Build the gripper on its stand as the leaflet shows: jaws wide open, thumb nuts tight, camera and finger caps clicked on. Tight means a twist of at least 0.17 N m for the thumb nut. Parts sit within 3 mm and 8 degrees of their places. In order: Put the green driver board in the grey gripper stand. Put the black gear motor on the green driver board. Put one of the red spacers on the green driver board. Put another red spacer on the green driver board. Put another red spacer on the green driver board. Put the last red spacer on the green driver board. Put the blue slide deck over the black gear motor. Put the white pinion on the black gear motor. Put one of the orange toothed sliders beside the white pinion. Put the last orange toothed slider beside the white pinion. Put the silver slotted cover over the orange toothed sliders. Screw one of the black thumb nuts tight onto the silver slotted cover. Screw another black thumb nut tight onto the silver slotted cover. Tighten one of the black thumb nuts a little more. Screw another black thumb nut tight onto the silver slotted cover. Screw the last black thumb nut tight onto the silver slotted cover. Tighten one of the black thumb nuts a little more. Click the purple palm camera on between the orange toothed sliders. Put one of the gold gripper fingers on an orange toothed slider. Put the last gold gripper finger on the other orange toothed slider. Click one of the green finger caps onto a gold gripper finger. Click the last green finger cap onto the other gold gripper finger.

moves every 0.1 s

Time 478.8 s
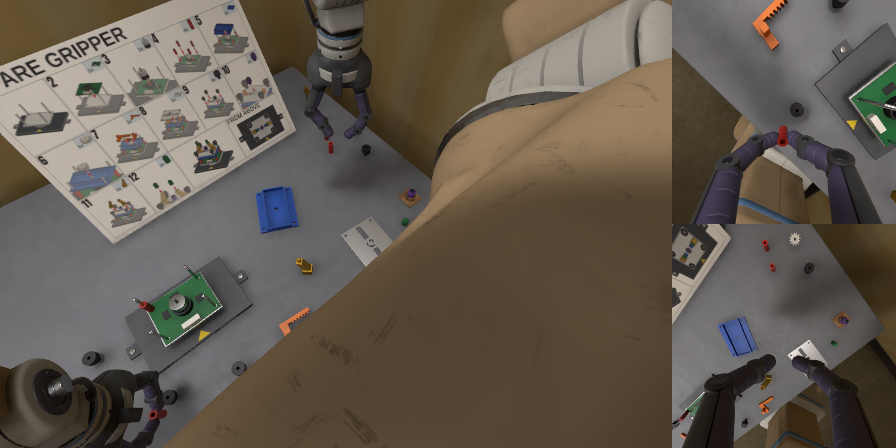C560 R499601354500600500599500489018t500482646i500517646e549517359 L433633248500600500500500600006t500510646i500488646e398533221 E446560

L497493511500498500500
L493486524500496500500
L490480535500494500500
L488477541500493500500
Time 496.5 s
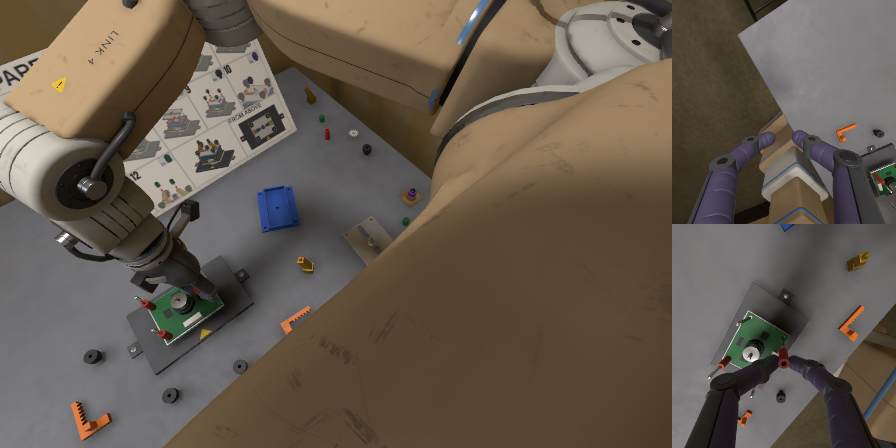C560 R443624290502600498594497465007t500488646i500511646e475529326 L382601194500600500478500597019t500518646i500483646e393517144 E446560

hold
hold
hold
hold
R502501500
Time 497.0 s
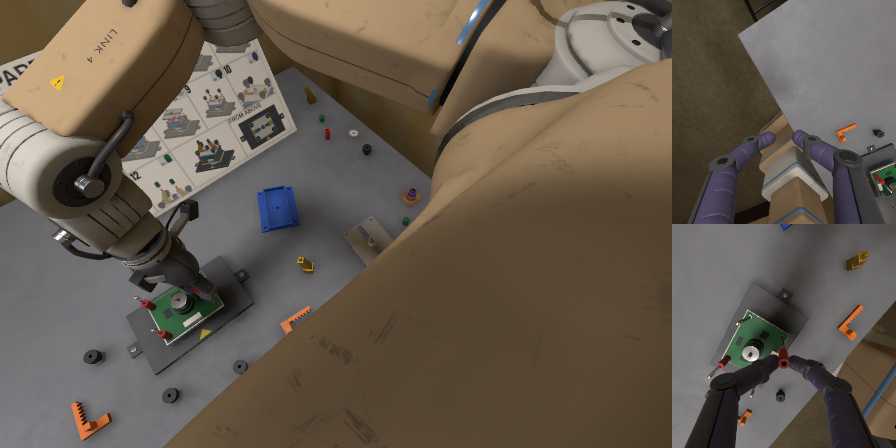C560 R443624290503600498594497465007t500488645i500511646e475529326 L382601194500600500478500597019t500518646i500483646e393517144 E446560

R502502500
R502503500
R502504500i500491496
R502498500t500508497i500488495
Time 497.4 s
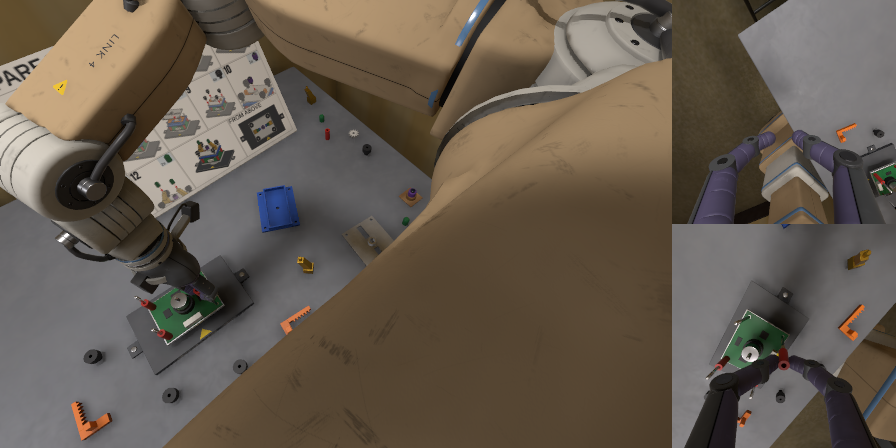C560 R443625290503600498594497465007t500488645i500511646e475530326 L382601194500600500478500597019t500518646i500483646e393517144 E446560

R502497501t500509497i500487495
hold
hold
hold
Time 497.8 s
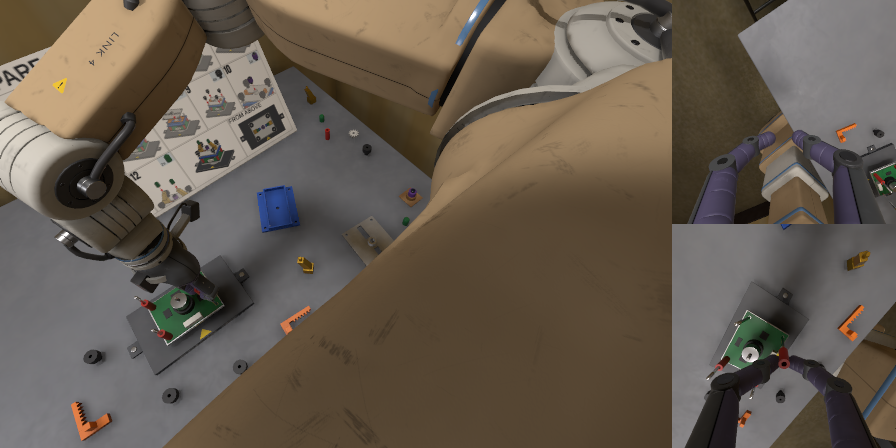C560 R443624290503600498594497465006t500488645i500511646e475529326 L382601194500600500478500597019t500518646i500483646e393517144 E446560

hold
R501498500500500501500t500506497i500490496
R500497500t500505498i500492497
R500497500500500501500
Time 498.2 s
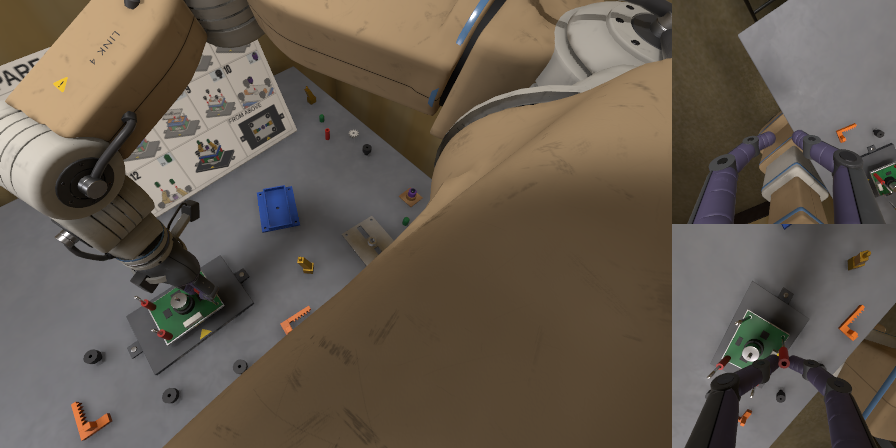C560 R443624290502600498594497465006t500488645i500511646e475529326 L382601194500600500478500597019t500518646i500483646e393517144 E446560

hold
hold
hold
R502500500
R502502500
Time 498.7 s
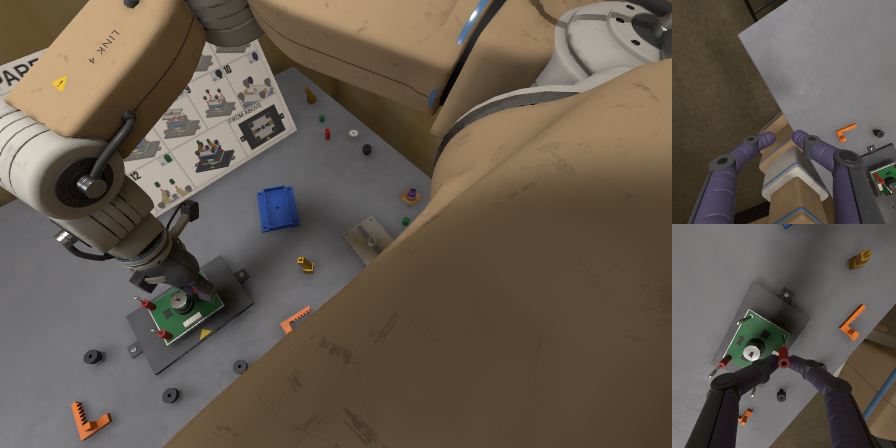C560 R443624290502600498594498465006t500488646i500511646e475529326 L382601194500600500478500597019t500518646i500483646e393517144 E446560

R502503501
R502503501
R501503500
R501503500
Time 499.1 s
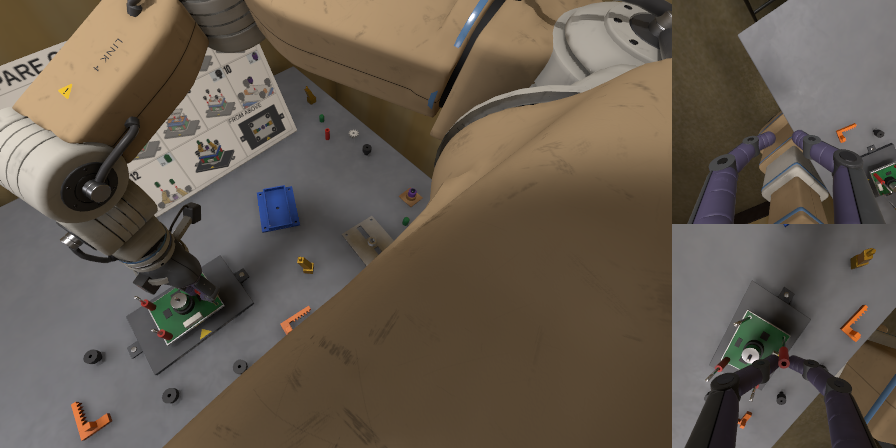C560 R443626290502600498594497465006t500488645i500511646e475530326 L382601194500600500478500597019t500518646i500483646e393517144 E446560

hold
hold
hold
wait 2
R501499499
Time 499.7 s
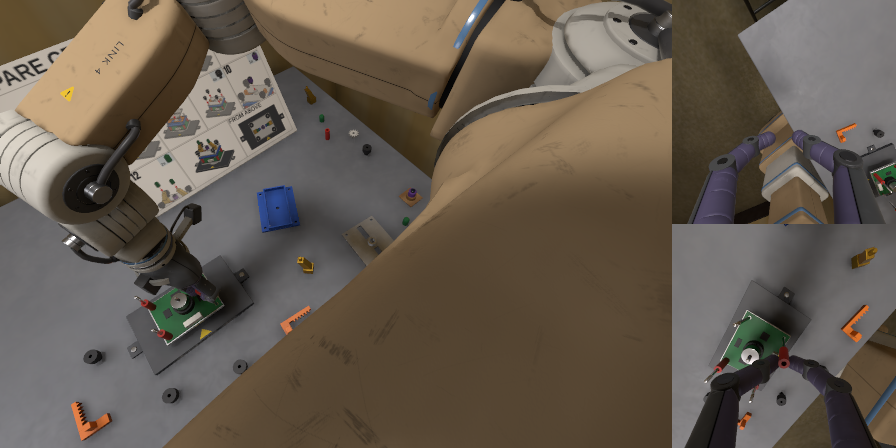C560 R443626290502600498594498465006t500488646i500511646e475531326 L382601194500600500478500597019t500518646i500483646e393517144 E446560

hold
hold
hold
R502505501
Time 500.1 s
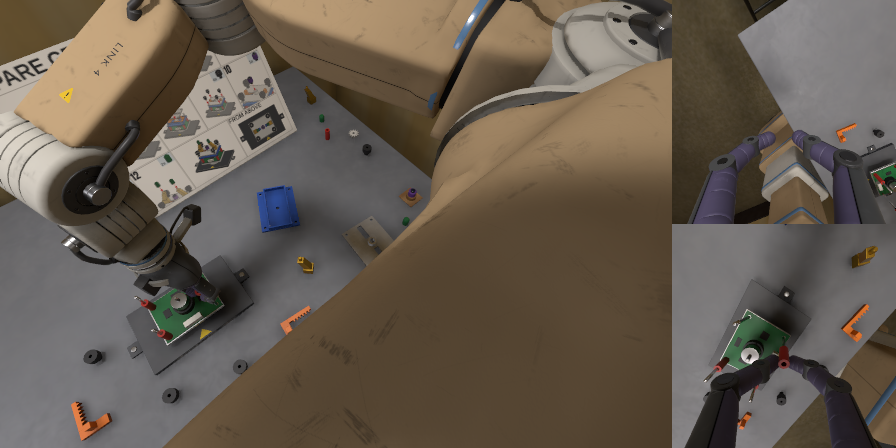C560 R443626290502600498594498465006t500488645i500511646e475531325 L382601194500600500478500597019t500518646i500483646e393517144 E446560

R502512501
R501517500
R501518500
R501519501500500501500t500505498
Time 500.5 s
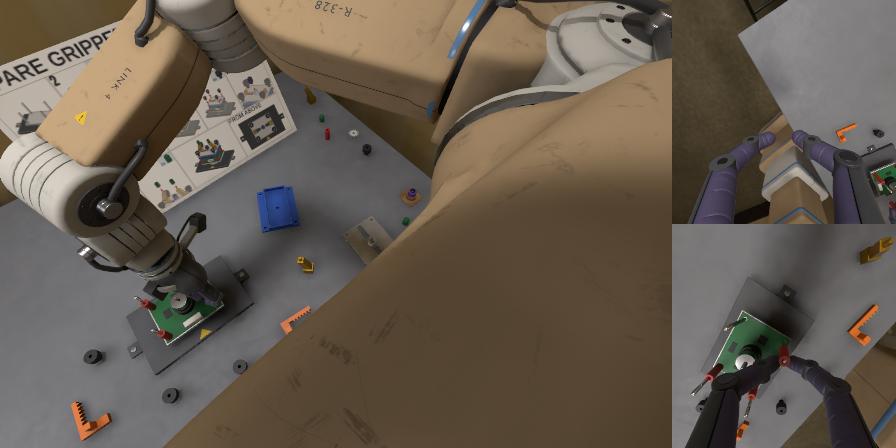C560 R443633290502600498594497465004t500489645i500510646e474535325 L382601194500600500478500597019t500518646i500483646e393517144 E446560

R502517501
R502513501
R501508500
Rt500506497i500490496
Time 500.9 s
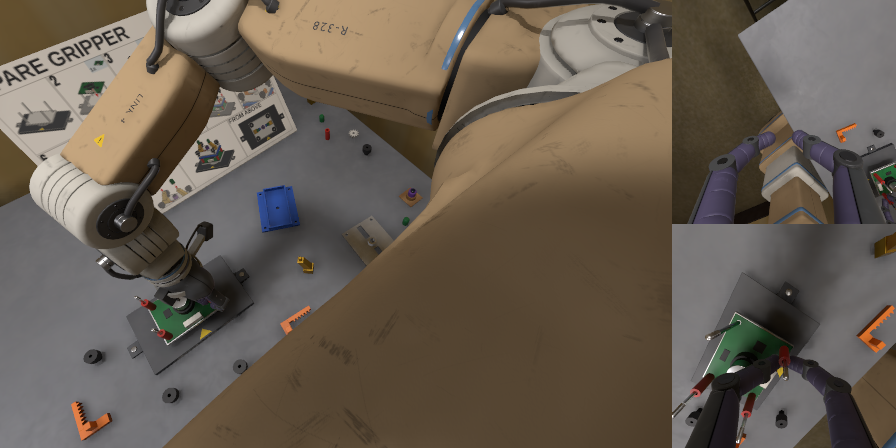C560 R443639290501600498594498465004t500489645i500510646e474540324 L382601194500600500478500597019t500518646i500483646e393517144 E446560

Rt500505498i500492497
R502499501
hold
Rt500503499i500494498
Rt500501499i500498499
Rt500499500i500501500
Rt500497500i500503500
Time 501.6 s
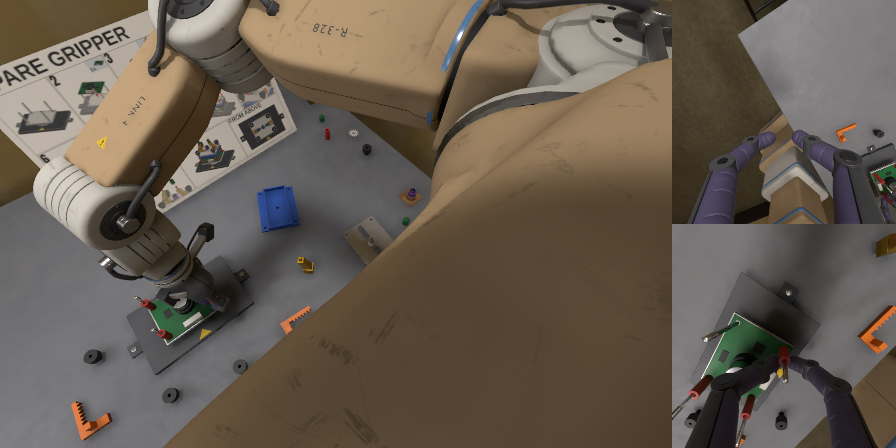C560 R443639290501600498594498465006t500488645i500511646e474540324 L382601194500600500478500597019t500518646i500483646e393517144 E446560

Rt500496500i500504500
hold
Ri500503500
Rt500499500
Rt500498500i500502500
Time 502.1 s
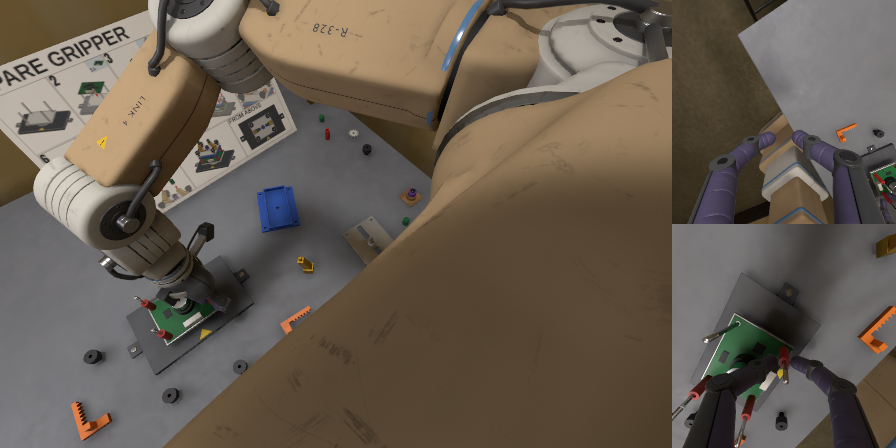C560 R443640290501600498594498465016t500484645i500516646e474540324 L382601194500600500478500597019t500518646i500483646e393517144 E446560

Rt500498501
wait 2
R501484500t500497500i500504500
R502469501
R505461508t500497500
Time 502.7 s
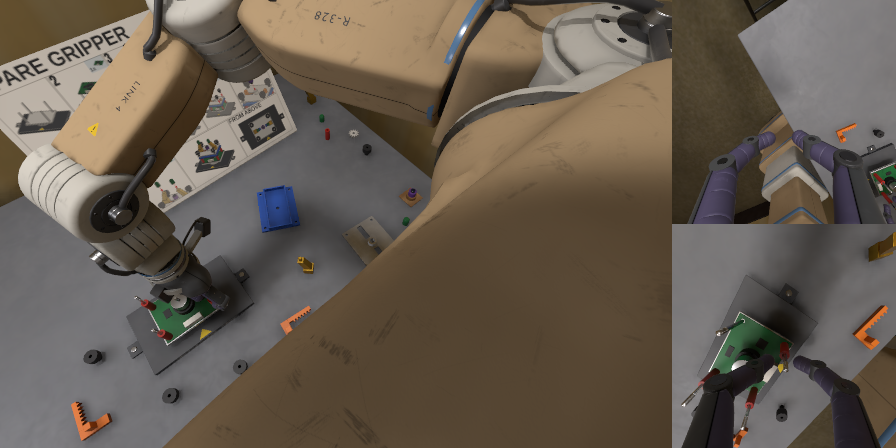C560 R443634290501600498594498465023t500480646i500519646e474536325 L382601194500600500478500597019t500518646i500483646e393517144 E446560

R510462518500499500500
R516478533
R521495545500499499500
R524505552500499499500e528497533
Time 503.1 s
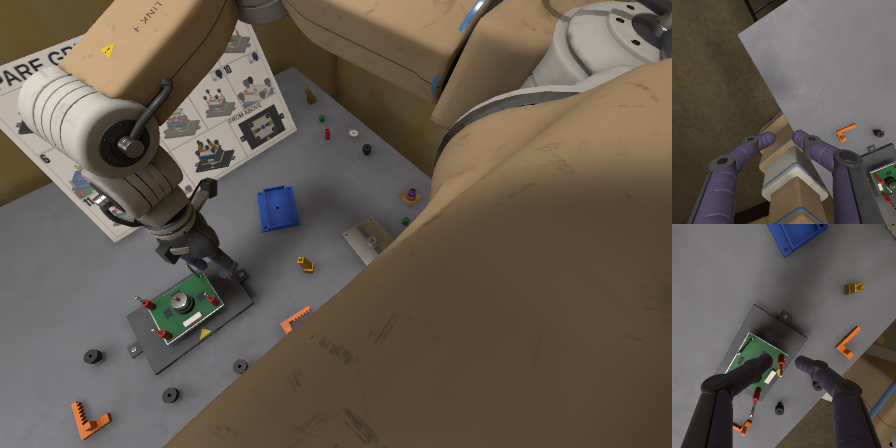C560 R448625303501600498594499466025t500479646i500520646e482529337 L382601194500600500478500597019t500518646i500483646e393517144 E446560

R525505553501498500500
R525505553
R525506553
R525506552500499500500
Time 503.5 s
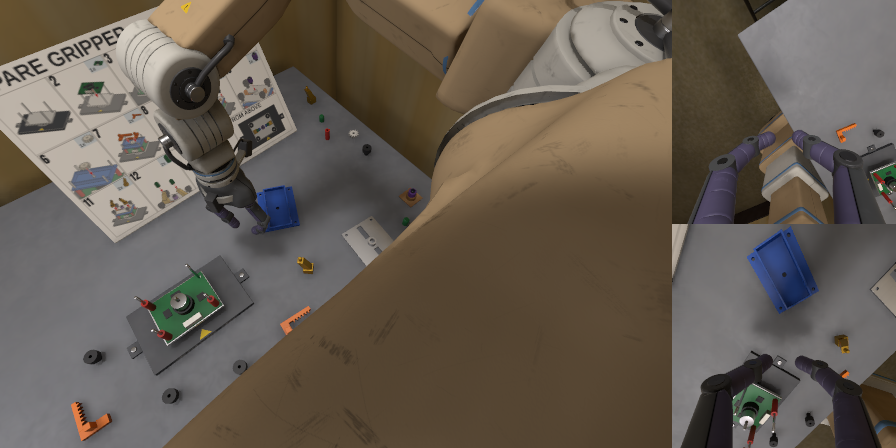C560 R458627324501600498595499468025t500479646i500520646e496528349 L382601194500600500478500597019t500518646i500483646e393518144 E446560

R524505552
R524505552501498500500
R524506552e529499514
R524506553e529504513
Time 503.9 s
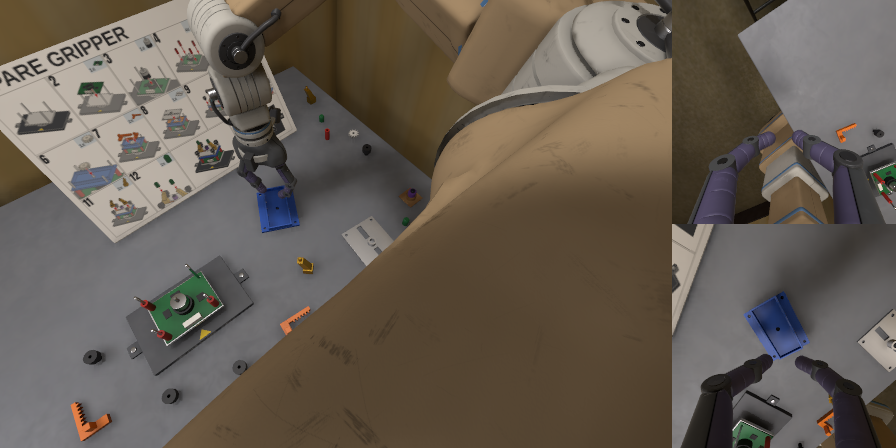C560 R467630346501600499595499470025t500479646i500520646e510528357 L382601193500600500478500597019t500518646i500483646e393518144 E446560

R524505551501499500500e527508511
R525505552e524509509
R525505553501498501500e522511507 Le499499502
R524505552
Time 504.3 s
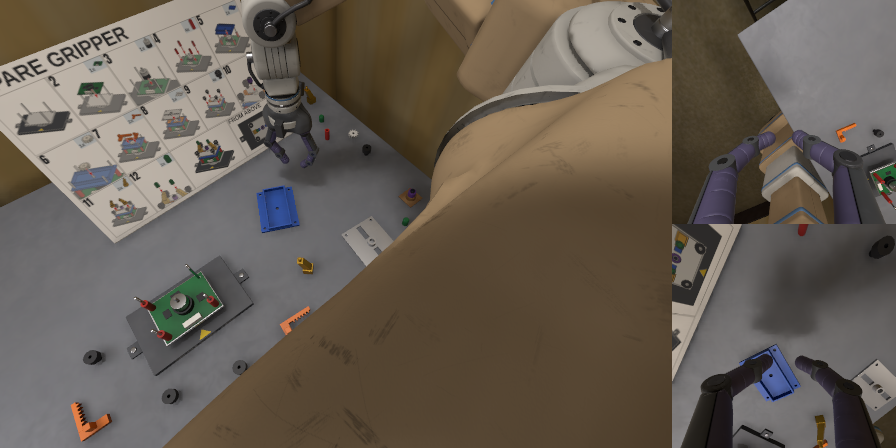C560 R477633368500600499596499471025t500479646i500520646e522532361 L382601193500600500478500597019t500518646i500483646e393518144 E446560

R524506551501499500500
R523505551501499500500e503513500
R523505551501498501500
R523505548
